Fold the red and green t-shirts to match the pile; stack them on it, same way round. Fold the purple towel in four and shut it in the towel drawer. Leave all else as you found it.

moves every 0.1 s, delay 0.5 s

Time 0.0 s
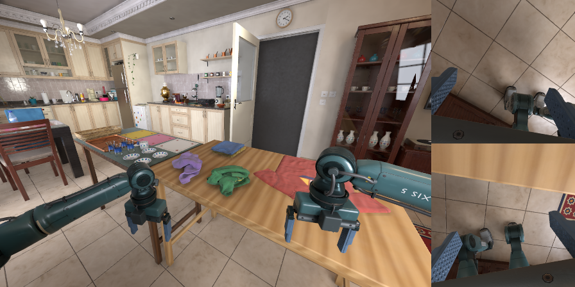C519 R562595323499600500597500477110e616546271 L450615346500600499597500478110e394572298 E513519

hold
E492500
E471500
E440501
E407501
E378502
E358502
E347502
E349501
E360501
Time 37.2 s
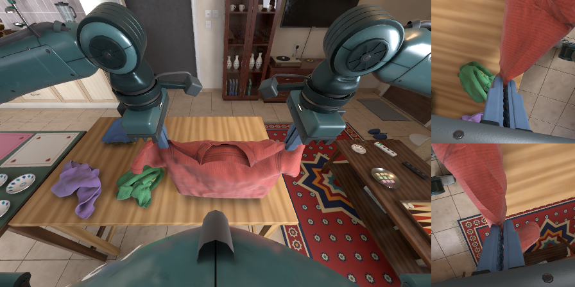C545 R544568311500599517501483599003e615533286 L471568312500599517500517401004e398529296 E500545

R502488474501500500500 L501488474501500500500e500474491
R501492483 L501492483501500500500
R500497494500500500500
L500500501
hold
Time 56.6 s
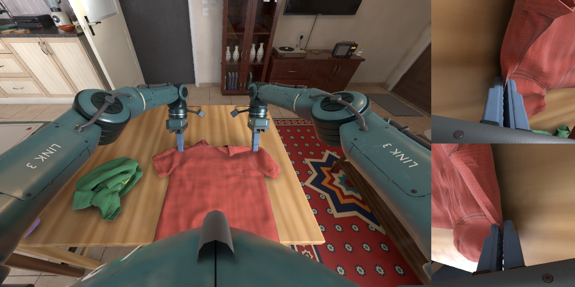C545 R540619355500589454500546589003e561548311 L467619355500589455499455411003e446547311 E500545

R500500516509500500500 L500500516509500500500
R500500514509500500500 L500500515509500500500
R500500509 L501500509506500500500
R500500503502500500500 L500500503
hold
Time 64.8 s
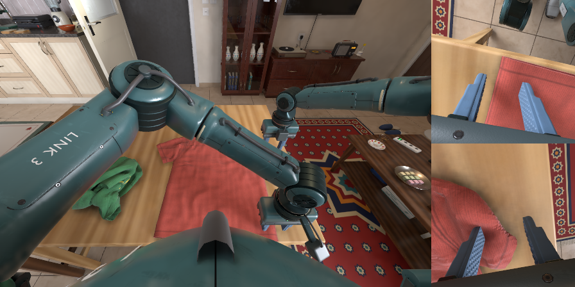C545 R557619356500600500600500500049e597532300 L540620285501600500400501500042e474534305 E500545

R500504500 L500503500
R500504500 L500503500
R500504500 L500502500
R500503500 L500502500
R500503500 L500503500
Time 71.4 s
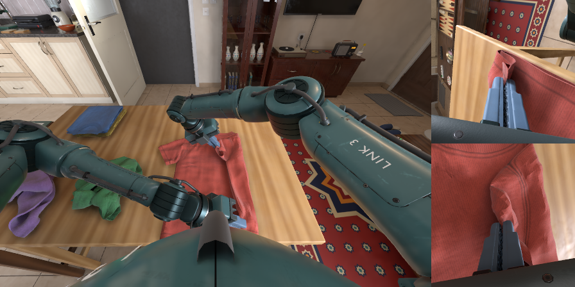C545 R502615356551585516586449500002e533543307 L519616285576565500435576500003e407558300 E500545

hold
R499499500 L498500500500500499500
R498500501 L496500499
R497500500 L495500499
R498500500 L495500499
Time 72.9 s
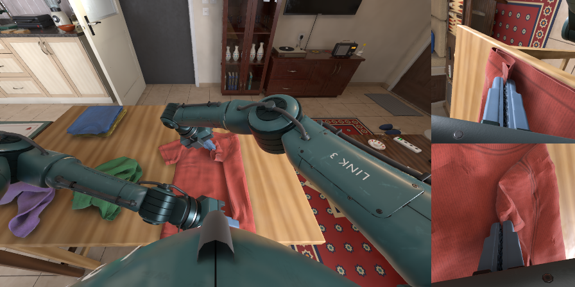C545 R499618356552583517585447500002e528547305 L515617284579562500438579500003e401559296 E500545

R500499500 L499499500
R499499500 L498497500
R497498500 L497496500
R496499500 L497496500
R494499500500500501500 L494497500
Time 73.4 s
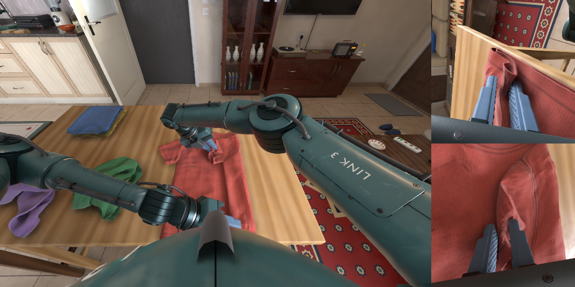C545 R499618356552583518585447500025e529547305 L515618284579561500439579500025e401560296 E500545

R491499500500500503500 L491498500
R489498500500500504500 L488498500
R488499500500500503500 L488498500
R488499500500500503500 L488499500
R489498499500500504500 L488498500
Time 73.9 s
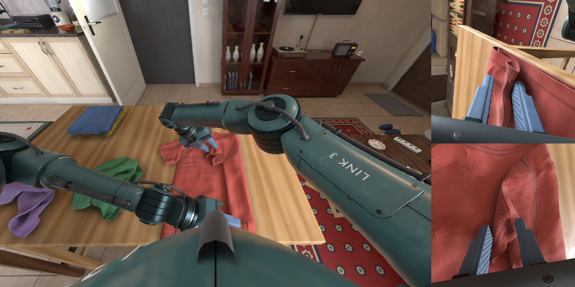C545 R498617356552584518585447500030e527547305 L513616284579561500439579501025e399558295 E500545

R494493498499501505500 L490495500500500503500
R499488496498501507500 L492493500500500507500
R502485496498501508500 L492492500499500508500
R502484495498501509500 L492491500499500508500
R501484494497500509500 L492491500500500508500
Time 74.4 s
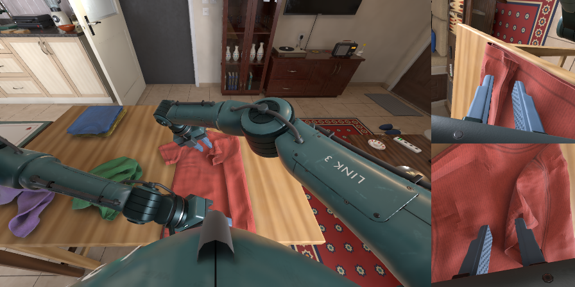C545 R492616356546587518588453500030e525547303 L507615284579561500439579500025e394554292 E500545

R501484495497500509500e523484506 L492490499500501509500e509469507
R501485495497501508500 L492491499500501508500e510469505
R501484495498501508500 L492491500500500508500e511469504
R501485495498501509500 L492491500500500508500e510471502
R502485495498501508500 L492490500500500508500
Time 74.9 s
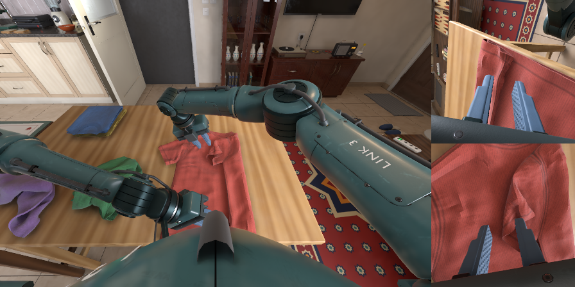C545 R492609354535593514594465500030e533541307 L503611285571570500430571500025e395544294 E500545

R501492496498501505500 L495495500500500505500
R500496499
hold
L500500500
R501501500500499500477 L498500500500500501525
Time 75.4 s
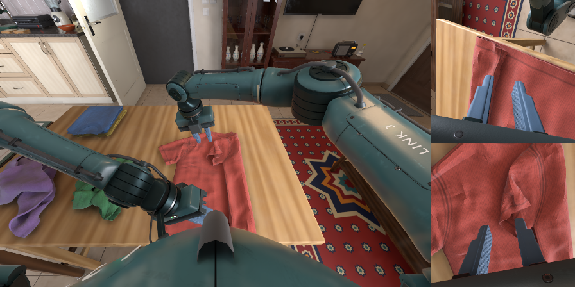C545 R492601351519598510598481499030e547534310 L498605285559581500419559500025e400525296 E500545

R508503500499497502500 L489498505499499505500e497489495
R516504500497495504500 L479496510499498510500e494483490
R521504500496495506500 L475494514499497512500e491483487
R521505500496494506500 L474494513499497512500e489489487
R521505500496494505500 L473493513499497512500e488495488
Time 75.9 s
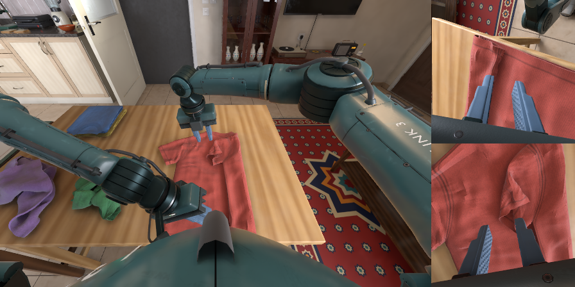C545 R493600351517598509599483500028e549533310 L497605285557582500418557501025e401523296 E500545

R520505500496494505500 L473494513498497512500e487499489
R520505500497494506500 L473494513498497512500e491496490
R520506500497495505500 L474494513499497512500
R515508501498497503500 L475496513499497511500
R509512501 L476499514499497510500e495500495
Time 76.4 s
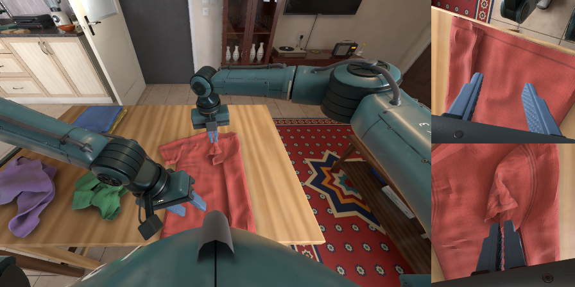C545 R501602351508600505599491509004e560535311 L486602290542591501409542496050e397517291 E500545

R505513501 L476500515500497509500e494506496
R505513501 L476500515500497509500e496506497
R505513502500500500500 L476500515500497509500e498500497
R505514501 L477501515499497509500e499497498
R505513501 L477500515500497509500e499502499
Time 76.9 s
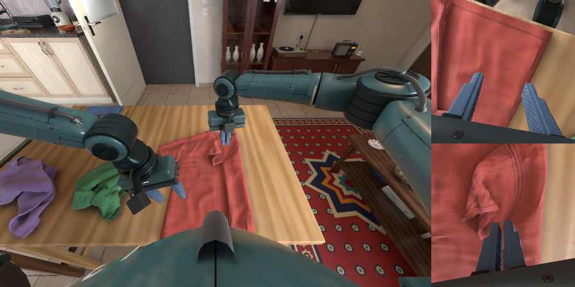C545 R511606351500600500598500517004e573538310 L471600298521598500403521490050e392515285 E500545

R505513501 L477500515500497509500e496508499
R503512501 L479500516500496506500
R502512501 L481500517500495502500
R500511501 L482500517500494500500
R500510500 L483500516500494500500
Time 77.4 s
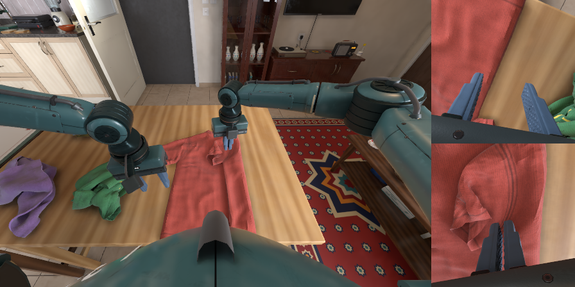C545 R513613351500600500598500518004e574542310 L458600306505600500401505484050e389517284 E500545

R499506499 L489500510
R500502500 L496500504
R500500500
hold
hold
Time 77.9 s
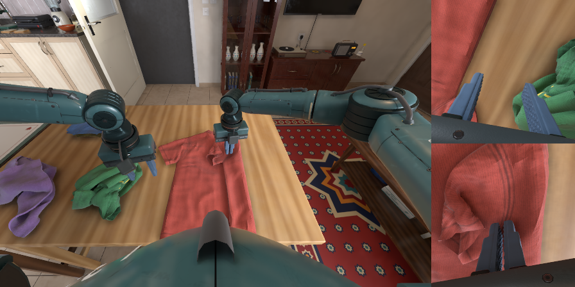C545 R514619352500600500598500517004e574545310 L449600314500600500403500476050e386519282 E500545

hold
R494500501
R489500501
R486500501
R486499502
R486499502e486499502
R487500502e486499502
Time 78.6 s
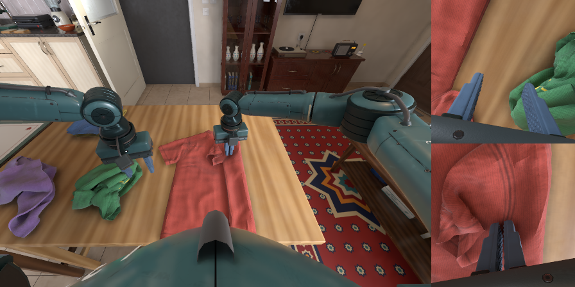C545 R514620352500600500598500517004e574545310 L447600315500600500403500475050e385520281 E500545

R487500502e487499501
R486500502
R486500502
R486500502
R487499502
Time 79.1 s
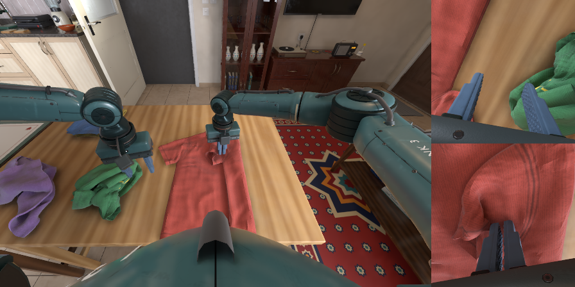C545 R506619353500600500598500517004e566546311 L447600315500600500403500475050e385520281 E500545

R487499502
R487500502
R487500502
R487500502
R487499503
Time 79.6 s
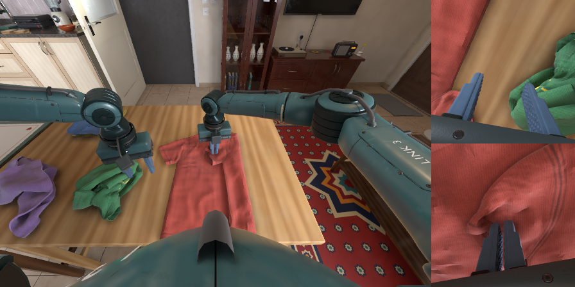C545 R499620354500600500598500517004e559547311 L447600315500600500403500475050e385520281 E500545

R486499503
R487498502
R491495500500498500500
R495491499500496500500
R497489499500495500500
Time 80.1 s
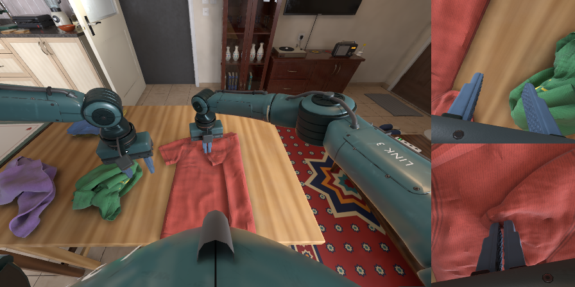C545 R493620355500600500598500517004e552548311 L447600315500600500403500475050e385520281 E500545

R496489498500495500500
R496489497500495500500
R496489497500496500500
R497489497500496500500
R497489497500495500500e499492501
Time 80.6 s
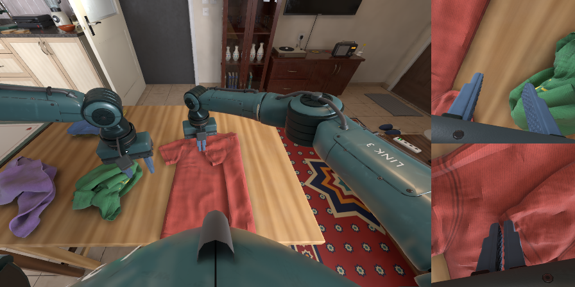C545 R488616355500600500598500522004e547547310 L447600315500600500403500475050e385520281 E500545

R497489498500495500500e499491500
R496490498500496500500e500493499
R497493499500497500500e498494500
Re500499500
hold
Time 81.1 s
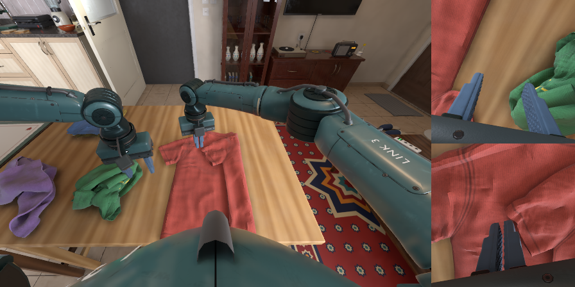C545 R486610354500600500595500530004e546543310 L447600315500600500403500475050e385520281 E500545

hold
hold
hold
hold
hold
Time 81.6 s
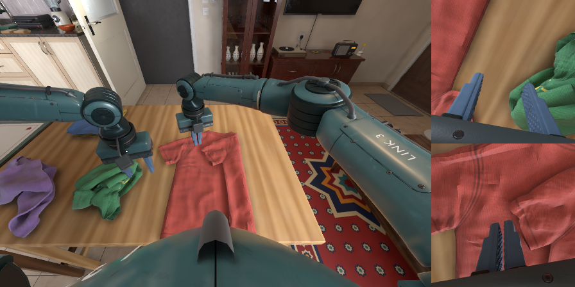C545 R485607353500600500594500534004e546541310 L447600315500600500403500475050e385520281 E500545

hold
R504499494500494500539 L498500503500499500495
R508498488500488500500 L496500506
R510497485500485500500 L496500507500499500500
R510498484499484500500 L496500507500498500500
R510498484499484500500 L495500507
R510498485500485500500 L495500507500499500500
R509497485500485500500 L495500508500499500500
R509498484500485500500 L495500507500499500500
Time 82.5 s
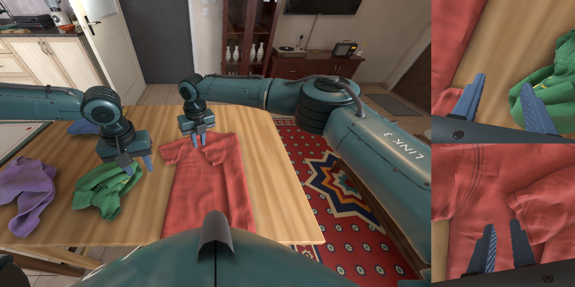C545 R488607349500600500588500547027e552540311 L446600317500600500404500474045e385520280 E500545

R510498484499485500500 L495500507500499500500
R510498484499485500500e515495499 L495500507500498500500
R510498485500485500500e513493499 L495500507
R509498485500484500500 L495500507
R510498485500484500500 L496500507500499500500
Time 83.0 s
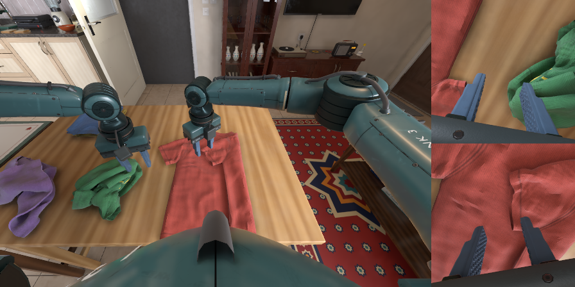C545 R493605341500600500571500570043e561539311 L444600321500600500404500471045e385521280 E500545

R510497485500485499500 L496499507500498500500
R509498484500485499500 L495500507
R509498484499485500500 L495500507500499500500
R510498484499485500500 L495500507
R510498485500485500500 L496500507500499500500
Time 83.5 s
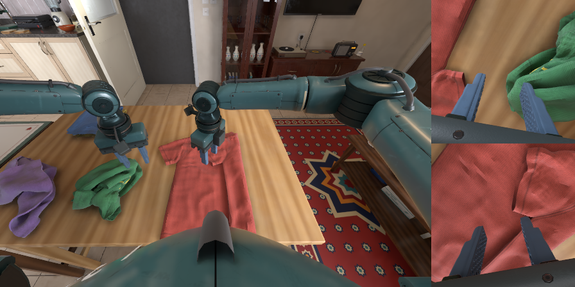C545 R498605333500600500549500587043e569537311 L441600325500600500405500469045e385522281 E500545

R509498485500485500500 L495500507500498500500
R508498485500485500500 L496500508
R504498485500485500500 L498501508501499501500
R498499485500484499500 L501501509501498501500e506497506
R494500485499484499500 L502501510500498500500e507496507
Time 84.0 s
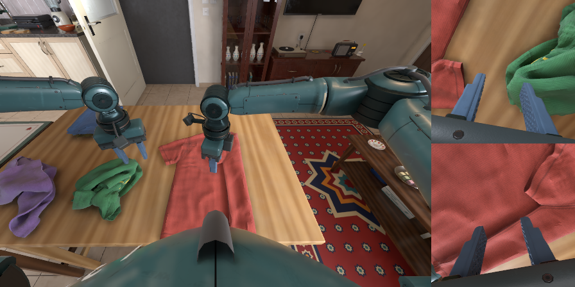C545 R502603325500600500525500597043e574537310 L439600328500600500406500467045e385522281 E500545

R494501485499485500500 L502501510
R494501485500485500500 L503501509500499500500
R495500486500486500500e494498501 L503501509500498500500
R496500491500491500500e496497501
Re500497500
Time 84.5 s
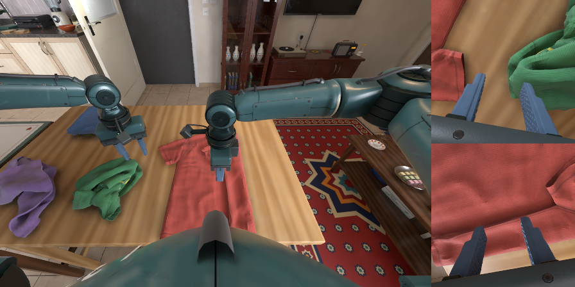C545 R504603317500600500494500600043e577536309 L438600333500600500407500464045e387522283 E500545

R500500500 L500500500
hold
hold
hold
R498500494500494500500 L501501504500499500500
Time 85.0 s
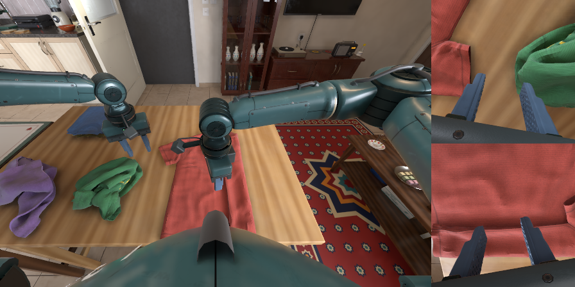C545 R501603311500600500475500597043e575536309 L439601337500600500407500462045e389522286 E500545

R495500488500487500500 L502501508
R494500485500484500500 L502501510500498500500
R494501485500485500500 L502501509
R494501485500485500500 L503501509500498500500
R494500485500484500500 L503501509
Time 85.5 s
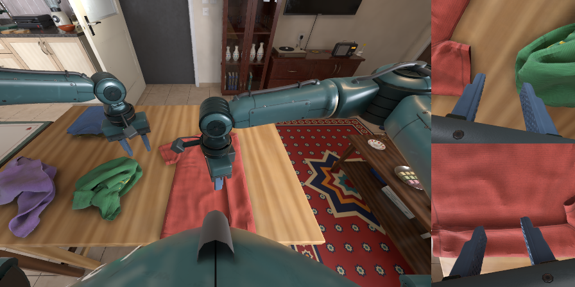C545 R501602311500600500473500596043e575535309 L439601337500600500408500462045e389522286 E500545

R495500485500484500500 L502501510500498500500
R495500485500485500500 L502501510
R494500486500485500500 L502501509501498500500
R494500486500485500500 L502501509
R494500485500484500500 L503501509500498500500
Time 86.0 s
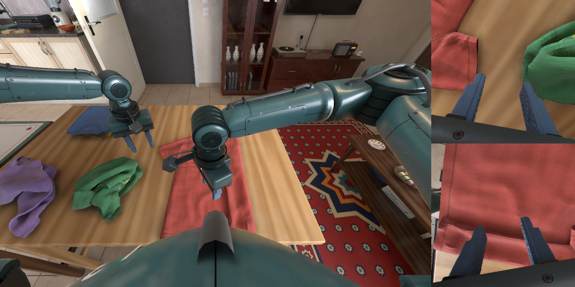C545 R498603303500600500449500586043e572535310 L440601342500600500409500459045e392522289 E500545

R494500485500485500500 L503501510
R494500485500485500500 L503501510500498500500e508499506
R493500486500485500500 L502502509e507498505
R487503489499485500500 L504504508500498500500
R481506493499485500500 L506506506
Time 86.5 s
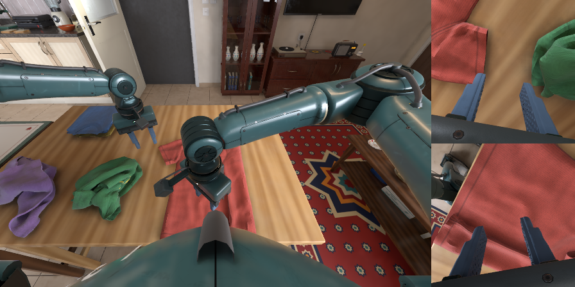C545 R495603296500600500427500568043e568536311 L441602347500600500410500457045e395523292 E500545

R477508495500486500500 L506507505500499500500
R476507495500486500500e473501499 L506507505500499500500
R477507495500486500500 L507507506501498500500
R477507496500486500500 L507507506
R478507495500486500500 L507507505500499500500
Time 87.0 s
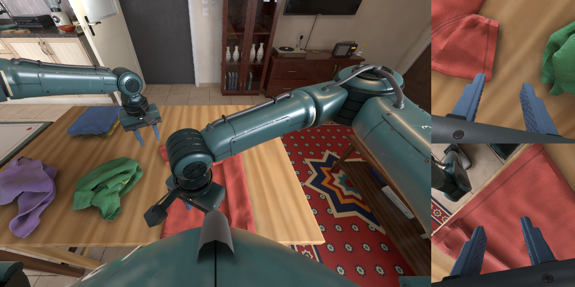C545 R489604289500600500410500543043e560537311 L444604351500600500411500453045e400524296 E500545

R477507495500486500500 L506507505
R477507495500486500500 L506507505500498500500
R478509496500487500500 L506509505
R487518497501492501500 L504518504
R495526499501497501500 L502525502e505512505
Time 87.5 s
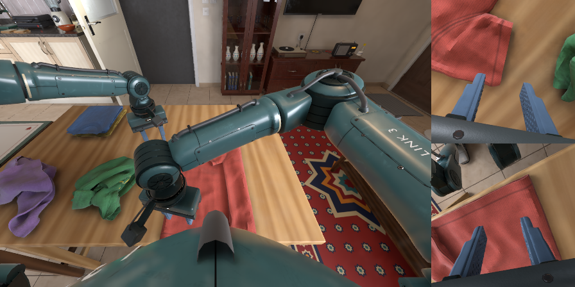C545 R478607286501600500402501521043e549538311 L447607354500600500412500452045e403526298 E500545

R500520500 L500519500e503507503
R500508500 Le501502501
hold
hold
hold
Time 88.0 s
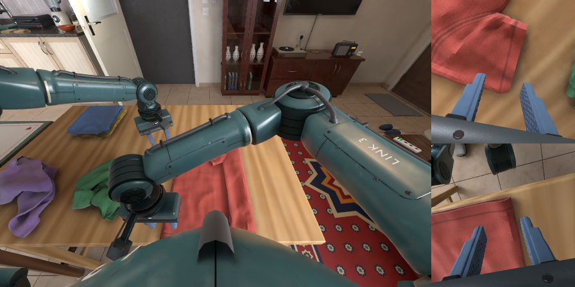C545 R468615284501600500400501500043e537544308 L449615356500600500413500450045e407531302 E500545

L500500500
L500501500
R500502500 L500502500
R500503500 L500503500
R500503500 L500504500
R500503500 L500504500
R500503500 L500503500
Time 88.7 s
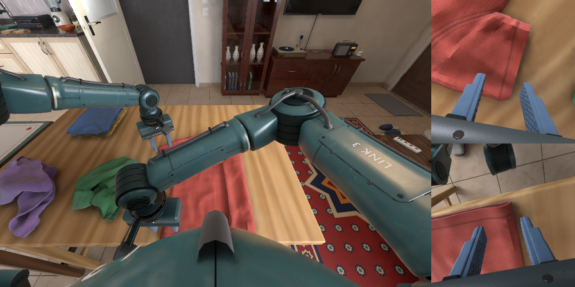C545 R468618284500600501400500501043e537545308 L449617356500600500413500450045e407531302 E500545

R500503500 L500503500
R500503500 L500504500
R500503500 L500504500
R500503500 L500504500
R500503500 L500503500
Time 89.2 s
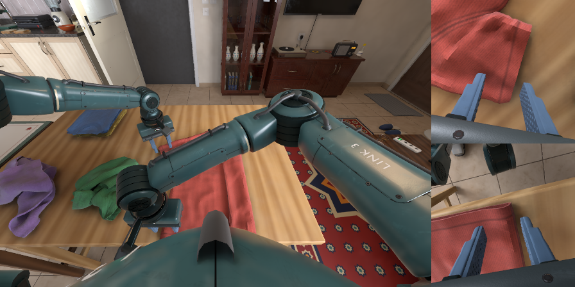C545 R468619284500600501400500501043e537546308 L449619356500600500413500450045e407532302 E500545

R500503500 L500503500
R500503500 L500503500
R500503500 L500504500
R500503500 L500504500
R500503500 L500503500
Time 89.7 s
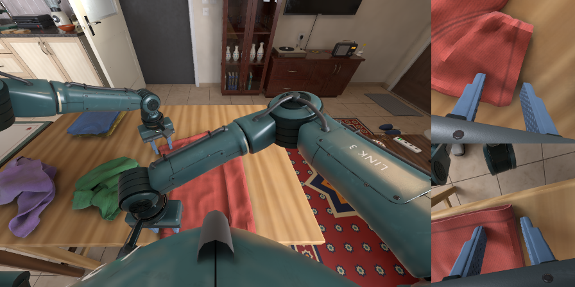C545 R468621284500600501400500501043e537546308 L449620356500600500413500450045e408533302 E500545

R500503500 L500503500
R500503500 L500504500
hold
L500503500
hold
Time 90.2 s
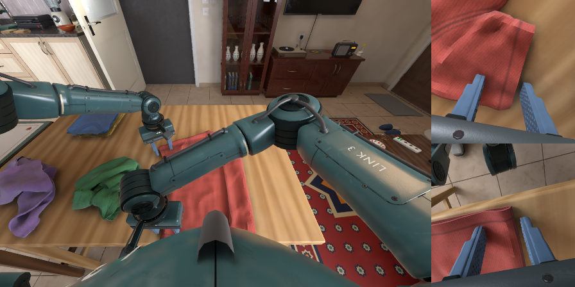C545 R468622284500600501400500501044e536547308 L449622356500600500413500450045e408535303 E500545

R500503500
hold
R500503500499500500460 L500503500499500500460
R500503500499500500460 L500503500499500500460
R500503500500500501460 L499503499500500500460
R499502500500500501490
R499502501500500501490 L498504499
R500503501500500500490
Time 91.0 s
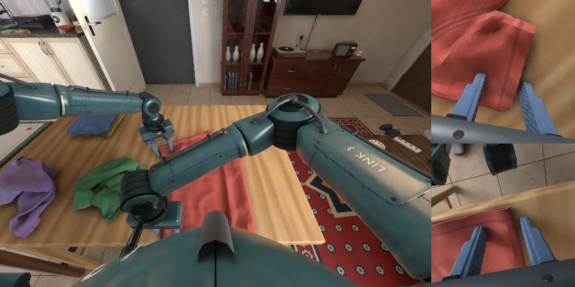C544 R468622284501600500400501500043e536548308 L450623357500600500413500450040e408535303 E500545

R500503501500500501490
hold
hold
R500502501500500500500
R500503500500500500492
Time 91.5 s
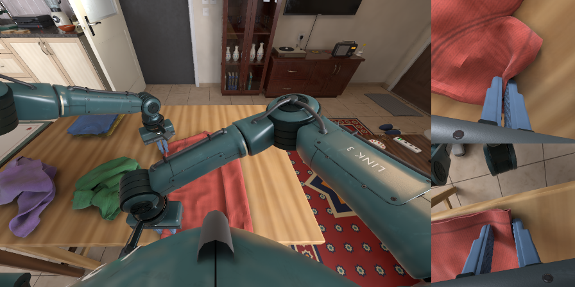C544 R468622284501600500400501500025e536548308 L450623357501600501413501450004e408535303 E500545

R500503500500500500492
R500502500500500500493
hold
R500503501
hold
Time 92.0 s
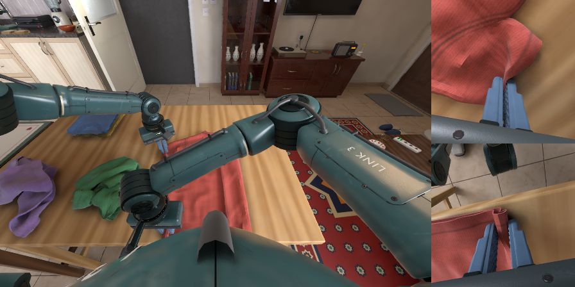C544 R468622284501600500400501500014e536548308 L449623357500600501413501450004e408535303 E500545

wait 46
R501499501500501504500 L504496499500503502500
R503496500500501508500 L508486499500506504500
R506493500500500509500 L512479500501507505500
R506491500500500508495 L513478500502507504500
R506491500500500508500 L513480500501507504500
R506491500500500508500 L515481500501508504500
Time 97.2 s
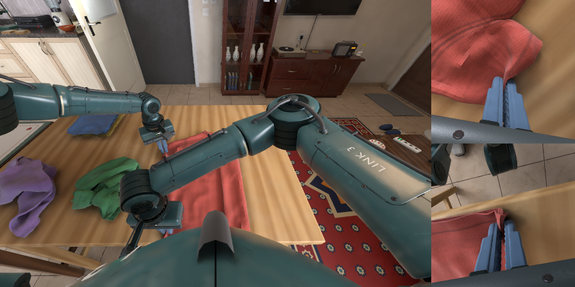C544 R468622284501600500400501500007e536548308 L449623357500600501413501450004e408535303 E500545

R508492500499500508500 L516481500501508504500e513486503
R508493499499500507500 L517482500502508504500e514486503
R508493500500500507500 L518484499501507504500e514489503
R508493500500500508500 L520486499501507504500e516492504
R509494500500500508500 L520487500501508504500e518491504
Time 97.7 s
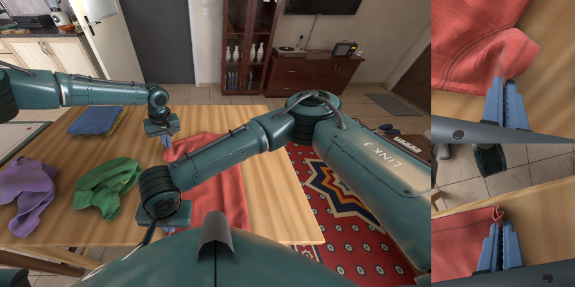C545 R471619284487599500401487501003e547547310 L455613356493600503408495461004e412530304 E500545

R510495499500500508500 L521489500501508504500
R509496500500500507500 L521491500501507504500
R509497500500500507500 L521492500501507504500
R510497500500499508500 L522494500501508504500
R510497499500500508500 L522496500500508504500
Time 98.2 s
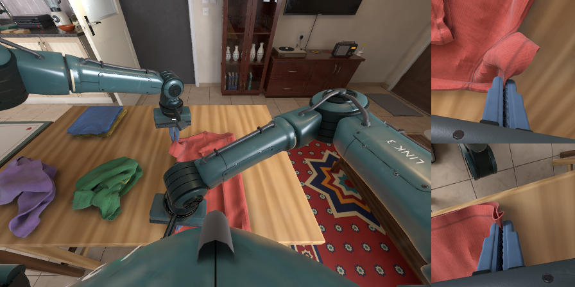C545 R475614284471596500404471501003e561547311 L466604356486599507404488475004e421523306 E500545

R510498500499500508500 L523498500500508505500
R510499500499500508500 L523499500501508505500
R510500500500500508500 L523502500501508504500e526501503
R509501500500500508500 L522504500500507504500e526500501
R509502500500500508500 L521505500500507505500e526504501
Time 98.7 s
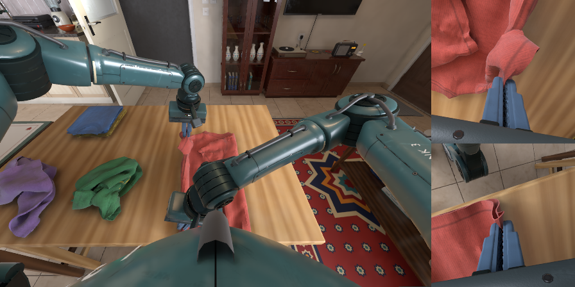C545 R481612284458591500409458500003e574549309 L477599356480597511402481488004e432521308 E500545

R509502500500500508500 L520507499500508505500
R509502500500500507500 L520509499500508505500
R508503500500500507500 L520510500500508505500
R508504500500500508500 L519512500500508505500
R508504500500500508500 L517513501500507505500
